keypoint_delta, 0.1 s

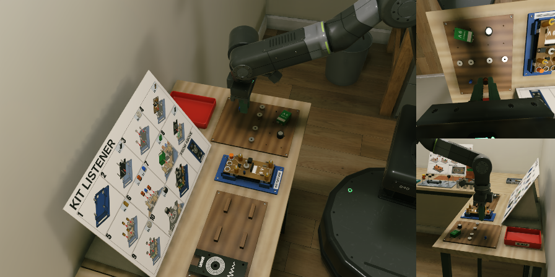R 36 914 847, 0 100 0, -31 0 -95, 11. Camera 995, -6 78 63, 100 8 0

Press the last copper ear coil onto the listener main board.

R483499448496500488503499509
